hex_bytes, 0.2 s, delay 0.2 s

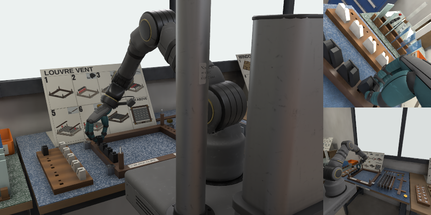R -219 368 965, -1 100 0, -83 -1 -56, 11, tips 13 27 104, 17 51 105, 4 50 105. Base. Camera 421, 0 26 96, 100 1 0

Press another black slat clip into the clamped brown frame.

8017FB81E800800800FFF800800800800800800800800800800800800
